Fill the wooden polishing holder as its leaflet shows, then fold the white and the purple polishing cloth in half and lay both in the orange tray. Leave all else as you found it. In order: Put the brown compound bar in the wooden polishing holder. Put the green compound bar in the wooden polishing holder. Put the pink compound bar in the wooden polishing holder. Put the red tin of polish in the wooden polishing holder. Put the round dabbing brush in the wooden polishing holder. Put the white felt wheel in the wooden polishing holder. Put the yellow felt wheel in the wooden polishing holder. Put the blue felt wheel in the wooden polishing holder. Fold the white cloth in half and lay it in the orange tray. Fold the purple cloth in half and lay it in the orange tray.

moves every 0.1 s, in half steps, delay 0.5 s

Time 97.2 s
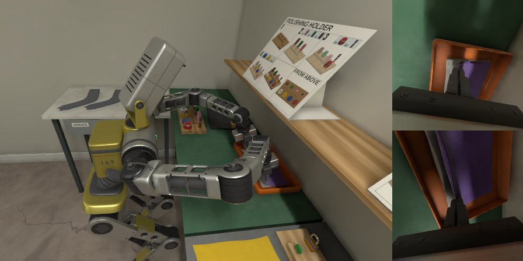C534 R588659398534594505593466514002e533595334 L580659451533594505593466514002e507610496

hold
R504500500500500500511 L504500500501500498511
R508498502500500500522 L508500502500500500522
R508496502 L508498502500500500500
R506492501 L506492501
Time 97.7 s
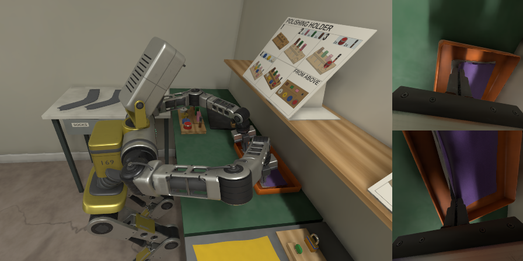C534 R586660397531595505594469514002e533596334 L578660451530595504594470514002e507610496

R504476500 L504474500e501484494
R500456500 L498456499e498472496
R483436497499500497500 L485436498499500497500e491464507
R465424496500500496508 L467424497500500496508
R444424492501500491500 L444422492502500492500
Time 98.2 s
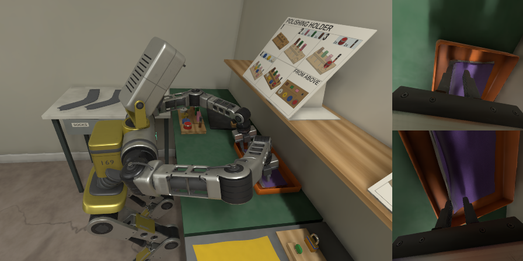C534 R588660398531595505594469514024e533596335 L579660451530595504594470514024e508610496

R430432488502502489509 L427430489502500489505
R426436488502500489500 L425438490502500489500
R431442491501500491500e465466469 L431444491501500491503
R446458493500500493500e471472478 L447456491501500494500
R464472495500500496500 L464470495500500496500
